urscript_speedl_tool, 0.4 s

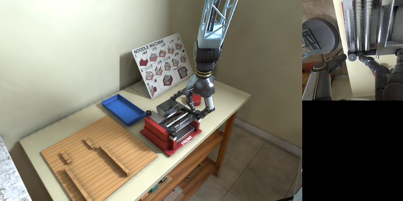R 191 566 700, 0 100 1, -56 -1 83, 36, tips 0 -30 176, 30 124 157, 0 29 178, -30 125 157. Base. Camera 697, -2 59 81, 100 3 0

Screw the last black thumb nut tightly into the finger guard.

speedl(in_tool([0.000, -0.001, 0.001, 0.00, 0.00, 0.00]), a=5)
rq_move(214)
set_thumb([0.000, 0.001, 0.000])
set_index([0.000, 0.000, 0.000])
set_middle([0.000, -0.020, 0.000])
set_ring([0.000, 0.000, 0.000])
set_base([0.000, 0.000, 0.000])
